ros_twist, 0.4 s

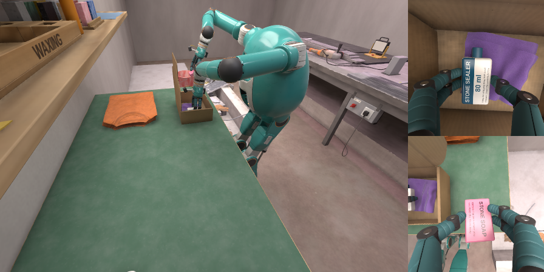R 390 -227 166, 37 1 -93, 1 -100 -1, 40, tips 0 -26 145, 12 28 147, -12 34 146. L 444 40 35, 18 1 -98, 1 -100 -1, 47, tips 0 33 146, 12 -32 147, -12 -32 147. Base. Camera 620 976 585, -19 -76 -62, -97 23 1

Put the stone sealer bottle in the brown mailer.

right_twist: {linear: {x: 0.000, y: 0.000, z: 0.000}, angular: {x: 0.00, y: 0.00, z: 0.00}}
right_gripper: {position: 0.025}
right_thumb: {thumb_x: 0.000, thumb_y: 0.000, thumb_z: 0.000}
right_index: {index_x: 0.000, index_y: 0.000, index_z: 0.000}
right_middle: {middle_x: 0.000, middle_y: 0.000, middle_z: 0.000}
left_twist: {linear: {x: 0.000, y: 0.000, z: 0.000}, angular: {x: 0.00, y: 0.00, z: 0.00}}
left_gripper: {position: 0.062}
left_thumb: {thumb_x: 0.000, thumb_y: 0.021, thumb_z: 0.000}
left_index: {index_x: 0.000, index_y: -0.017, index_z: 0.000}
left_middle: {middle_x: 0.000, middle_y: -0.018, middle_z: 0.000}
cmd_vel: {linear: {x: 0.000, y: 0.000}, angular: {z: 0.000}}
